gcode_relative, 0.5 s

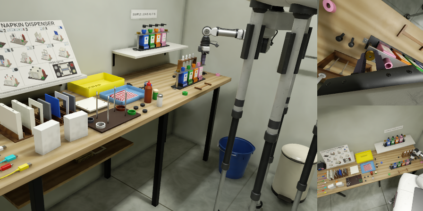R 730 67 126, 0 0 -100, -97 26 0, 25. Base. Camera -1061 1085 581, 86 -34 -38, -33 -94 8

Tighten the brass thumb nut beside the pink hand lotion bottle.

G91 G1 X0.7 Y0.1 Z-0.2 A0.0 B0.0 C-60.3 S0.0
